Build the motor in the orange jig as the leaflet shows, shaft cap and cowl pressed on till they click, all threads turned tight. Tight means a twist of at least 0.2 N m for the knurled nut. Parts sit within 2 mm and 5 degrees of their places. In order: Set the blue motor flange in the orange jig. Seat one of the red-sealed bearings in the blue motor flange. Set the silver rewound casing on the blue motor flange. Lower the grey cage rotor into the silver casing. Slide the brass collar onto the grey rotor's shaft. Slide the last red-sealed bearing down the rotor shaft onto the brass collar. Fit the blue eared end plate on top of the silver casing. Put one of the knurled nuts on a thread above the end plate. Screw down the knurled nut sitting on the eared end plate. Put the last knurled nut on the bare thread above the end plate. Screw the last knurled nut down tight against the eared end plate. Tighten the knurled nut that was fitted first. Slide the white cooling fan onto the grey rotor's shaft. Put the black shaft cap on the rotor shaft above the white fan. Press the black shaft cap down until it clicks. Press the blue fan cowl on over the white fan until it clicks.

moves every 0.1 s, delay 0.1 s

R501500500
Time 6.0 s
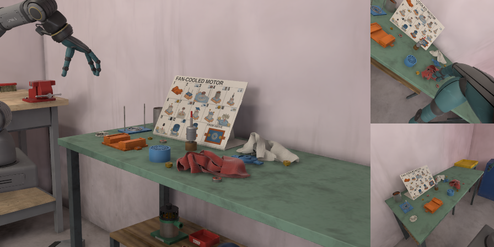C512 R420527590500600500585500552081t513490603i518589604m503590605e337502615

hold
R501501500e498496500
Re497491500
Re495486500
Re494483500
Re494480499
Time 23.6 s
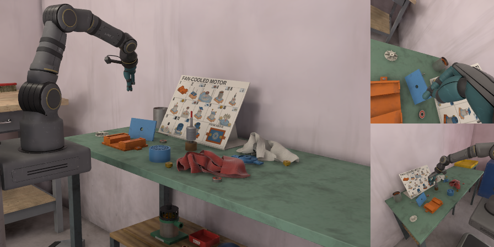C512 R444553705500600500509500600000t508549598i518525596m505538560e400486617

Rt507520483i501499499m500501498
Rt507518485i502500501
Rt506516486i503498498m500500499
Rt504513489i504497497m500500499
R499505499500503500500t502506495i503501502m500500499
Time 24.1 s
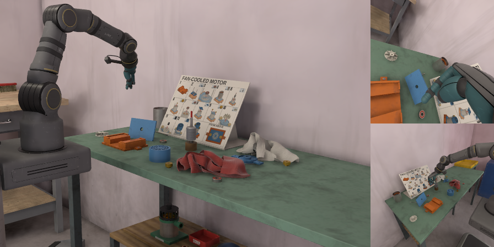C512 R444553705500600500509500600000t511557592i519519590m505543557e400486617

R497512498500507500500t499473511i498527517m500494505
R494523497500513500500t499472510
R492531496500518500500t499475508m500495504
R489536496500521500500t501481503i502511504
R489539495500522500500t502487502i501504502
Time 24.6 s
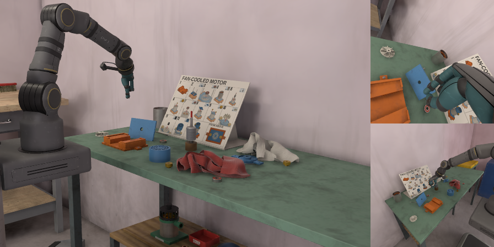C512 R441562704500600500525500597000t508531601i517543606m505538562e398486617

R488540495500522500500t501486501i499501500
R489540495500523500500t502506498i500486494m500499499
R489540495500523500500t504526490i504470481m500500497
R489540496500523499500t507539480i505465470
R489542496500522499500t506528484i506478481m500500497
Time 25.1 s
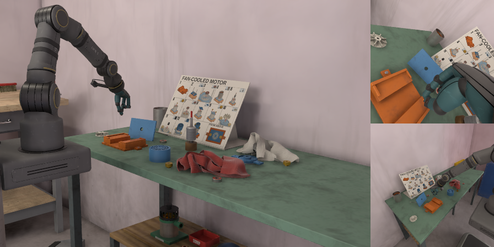C512 R436579702500600500555501583000t509533599i516530599m505537561e392487622

R490544496500521499500t505511495i505492495m500500497
R493540496500515500500t502494505i500509510
R497533497501509500500t501487508i499511511m500500497
R499520498501504500500t500482508i500514510
R500510499500502500500t500480507i499517509m500500498
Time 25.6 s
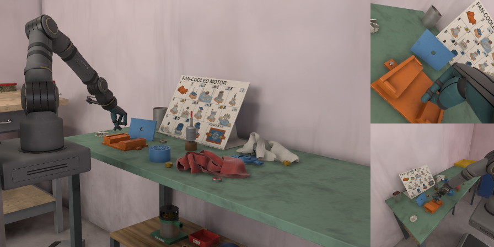C512 R433596700500600500573500568000t510542596i518524597m505538556e379496635

Rt501484505i501515507m500500498
hold
Rt502491502m500499500
Rt502502500i501499500m500499502
Rt503522492i504481488
